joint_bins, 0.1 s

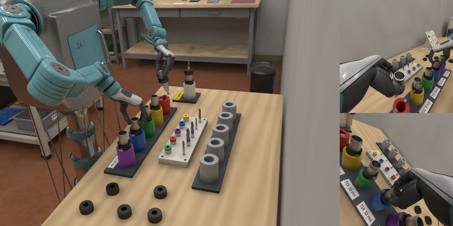R joints 70 37 -114 132 13 -78 97, 322 -94 132, 0 0 -100, 96 27 0, 22, tips 15 28 124, 23 65 125, 6 66 125. L joints 79 82 -118 127 90 -3 16, 329 199 205, -9 -61 -79, -93 34 -15, 13, tips 12 -27 124, 19 -65 125, 6 -45 63. Torso joints 475. Base. Camera 805 -1007 702, -31 83 -47, 95 32 -6

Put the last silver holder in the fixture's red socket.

129 129 130 131 130 126 127 19 128 128 128 128 128 128 128 128 128 102 132 155 132 103 127 155 0 128 128 128 128 128 128 128 128 128 124 128 128 128
